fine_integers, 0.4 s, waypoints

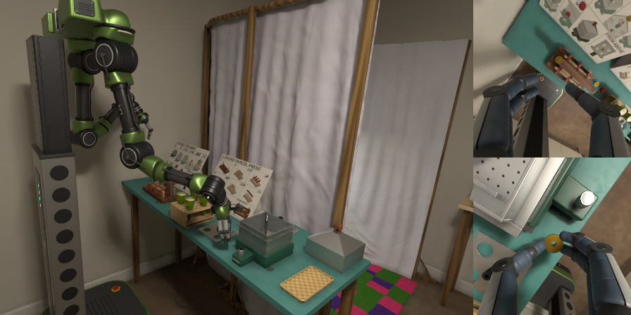R 370 -598 871, 13 -22 -97, -79 -62 4, 20, tips 0 -18 144, 12 20 147, -12 18 146. L 390 252 1141, 16 2 -99, 56 -82 7, 41, tips 0 29 145, 12 -29 147, -12 -28 146. Base. Camera -300 -1357 1436, 65 72 -23, 75 -66 6
36958,-59791,87116,26870,-12976,3134,1981,0,-1790,14432,1152,1969,14676,-1151,1834,14627,38999,25216,114125,29652,9229,2415,4077,0,2929,14522,1151,-2879,14650,-1152,-2838,14633,0,0,0

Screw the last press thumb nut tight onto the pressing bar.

37961,-50186,96003,27333,-12175,3022,458,0,312,13536,1151,-134,13875,-1151,230,14026,38965,25296,114112,29642,9226,2412,4051,0,2941,14517,1151,-2885,14647,-1152,-2826,14639,8,-10,-3
